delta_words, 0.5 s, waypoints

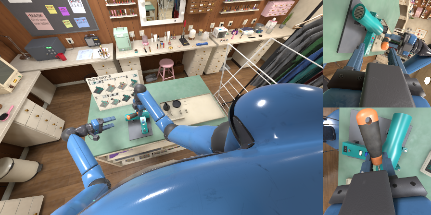R -173 704 418, -19 97 -17, -62 2 79, 26. L -333 662 325, 67 48 57, 38 -88 30, 60. Base. Camera 860, 0 83 56, 100 0 0

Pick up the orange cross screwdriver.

R left 53 up 16 away 3 tipnear 1 ccw 4 tipleft 2 close 26 L right 23 up 11 away 23 tipaway 5 ccw 2 tipright 7 B500500500
